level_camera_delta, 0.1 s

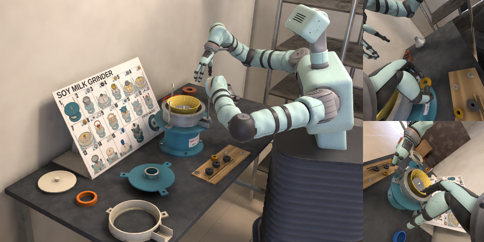R 133 695 1769, -3 100 2, -60 0 -80, 80, tips 13 -8 104, 18 84 106, 3 87 105. L 192 794 1575, 9 100 -1, -3 0 -100, 13, tips 14 -21 91, 14 -56 92, 5 -38 53. Base. Camera 978, 2 46 89, 100 -5 0

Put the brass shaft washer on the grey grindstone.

R500500500500500500499t500500500i500502499m500500500 L467473501500498497487t500492497i501509496m500500500 B500500500
